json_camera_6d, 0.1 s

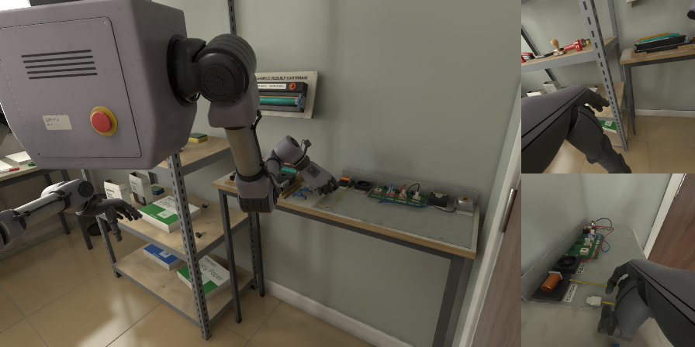R 247 59 1090, 38 63 68, 66 33 -67, 9, tips 15 29 108, 22 63 109, 5 43 74, -11 40 66, -27 38 60. L -431 172 953, 44 82 36, -10 44 -89, 96, tips 15 12 123, 26 -105 124, 5 -106 125, -16 -106 122, -40 -102 103. Base. Camera 503, -7 -92 -38
{"right": {"position": [0.247, 0.059, 1.090], "rotation": [0.647, -0.702, 0.297, 0.663, 0.327, -0.674], "gripper": 0.009, "thumb": [0.015, 0.029, 0.108], "index": [0.022, 0.063, 0.109], "middle": [0.005, 0.043, 0.074], "ring": [-0.011, 0.040, 0.066], "little": [-0.027, 0.038, 0.060]}, "left": {"position": [-0.431, 0.172, 0.953], "rotation": [0.892, -0.355, -0.282, -0.104, 0.445, -0.890], "gripper": 0.096, "thumb": [0.015, 0.012, 0.123], "index": [0.026, -0.105, 0.124], "middle": [0.005, -0.106, 0.125], "ring": [-0.016, -0.106, 0.122], "little": [-0.040, -0.102, 0.103]}, "base": [0.000, 0.000, 0.000]}

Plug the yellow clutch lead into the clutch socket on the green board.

{"right": {"position": [0.251, 0.061, 1.093], "rotation": [0.647, -0.702, 0.297, 0.663, 0.326, -0.673], "gripper": 0.009, "thumb": [0.016, 0.029, 0.108], "index": [0.023, 0.063, 0.109], "middle": [0.005, 0.043, 0.074], "ring": [-0.011, 0.040, 0.067], "little": [-0.027, 0.038, 0.060]}, "left": {"position": [-0.431, 0.172, 0.953], "rotation": [0.892, -0.355, -0.282, -0.104, 0.445, -0.890], "gripper": 0.096, "thumb": [0.015, 0.012, 0.123], "index": [0.026, -0.105, 0.124], "middle": [0.005, -0.106, 0.125], "ring": [-0.016, -0.106, 0.122], "little": [-0.040, -0.102, 0.103]}, "base": [0.000, 0.000, 0.000]}
